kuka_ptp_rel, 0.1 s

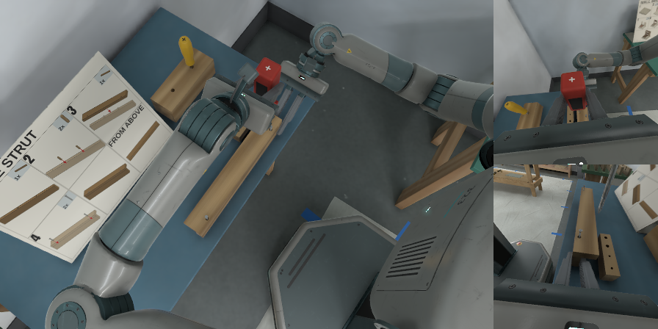R joints 11 30 -12 103 -97 89 -69, 489 -162 20, -4 79 -61, 100 5 0, 18. L joints 74 25 -75 119 -106 54 8, 510 -132 277, 8 -77 -64, -99 -11 0, 42. Torso joints 735. Base. Camera 295 220 1002, 19 -24 -95, -80 -60 0

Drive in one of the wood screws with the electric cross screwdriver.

R: GRIP(0.0)
L: PTP_REL {A1 -0.17, A2 -0.12, A3 0.03, A4 0.64, A5 -0.70, A6 0.21, A7 1.00}
L: GRIP(31.6)
